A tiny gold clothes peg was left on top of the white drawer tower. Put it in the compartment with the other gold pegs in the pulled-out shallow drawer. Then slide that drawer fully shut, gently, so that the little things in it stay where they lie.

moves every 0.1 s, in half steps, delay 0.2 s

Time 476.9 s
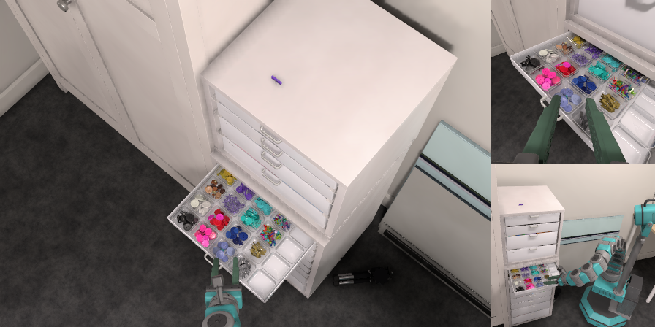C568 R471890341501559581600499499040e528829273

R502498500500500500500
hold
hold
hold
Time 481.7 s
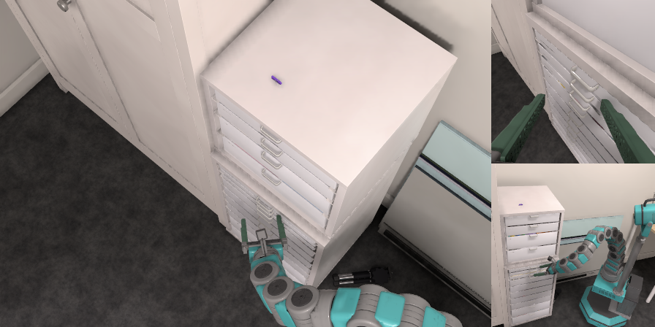C568 R495904372492559580599501510080e550829299

R504498501
hold
R504498501
R504498503
hold
R504498503
R506498503
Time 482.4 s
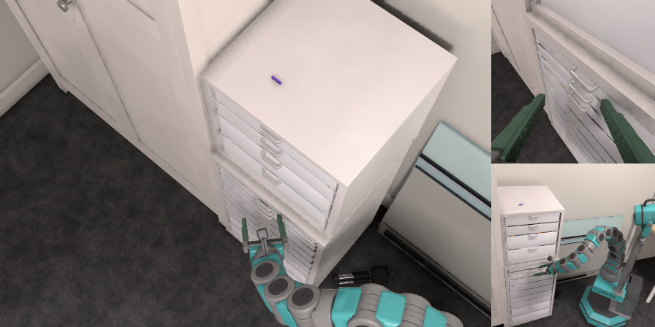C568 R495904372491559580599501510079e550829299

hold
hold
R505498505
hold
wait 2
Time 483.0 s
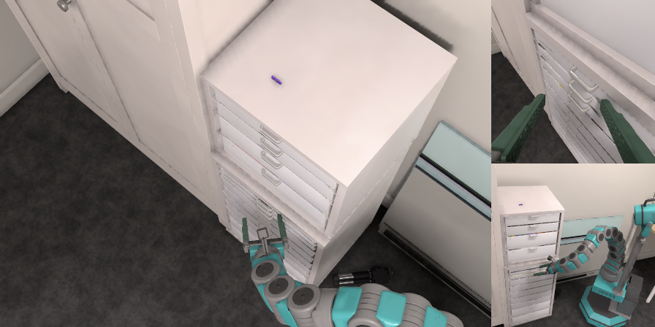C568 R495904372492559580600501510079e550829300

hold
hold
R491496486
R476492469
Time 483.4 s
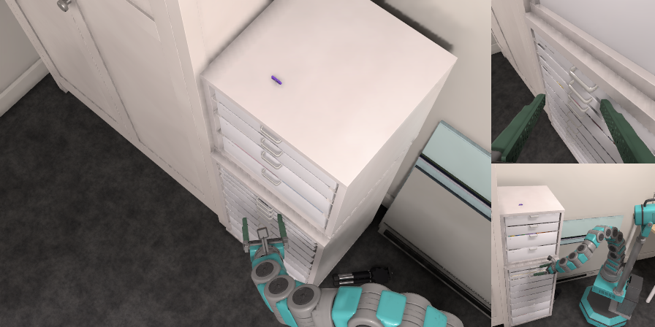C568 R495904372492559580600501510079e550829300

R461484452
R452476444
R452470444
R459470451
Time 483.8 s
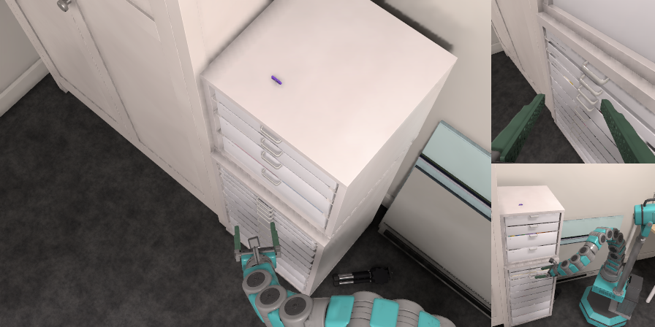C568 R487901363492559580600501510080e545829293

R468472463
R479478473
R491488486
R499496496
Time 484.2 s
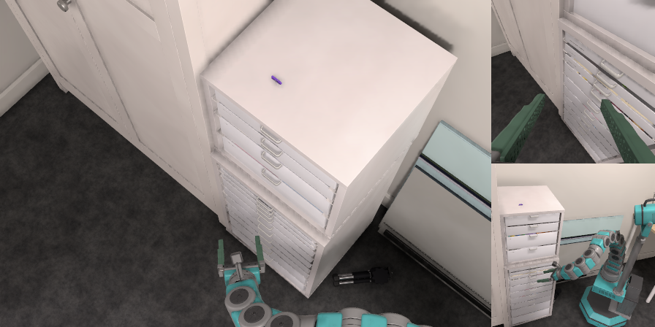C568 R480896354492559580600501510080e540828286

hold
hold
hold
hold
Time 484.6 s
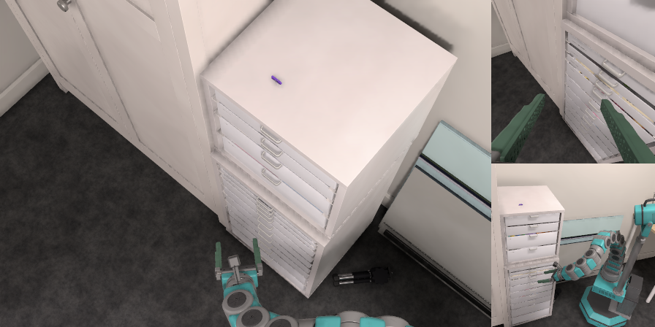C568 R479895354492559581599500510080e540828286

hold
hold
hold
hold
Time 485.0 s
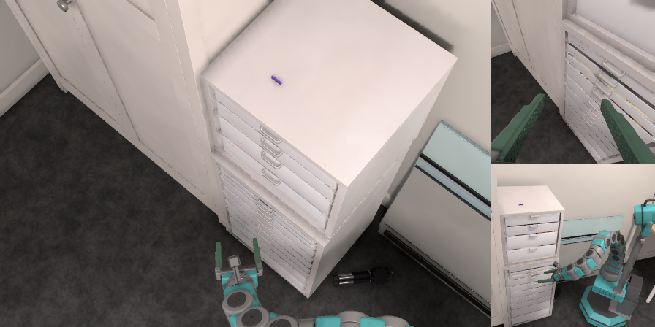C568 R479895354492559581599500510080e540828286

hold
hold
hold
hold
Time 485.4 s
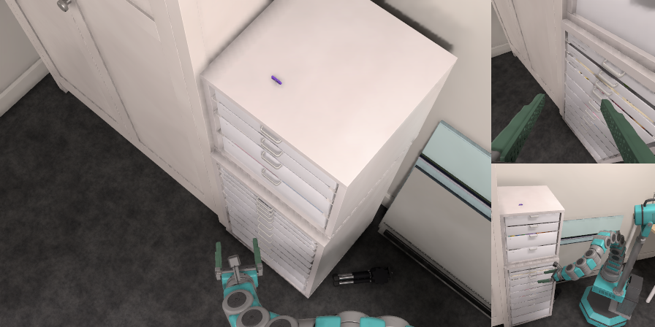C568 R479895354492559581599500510080e540828286

done
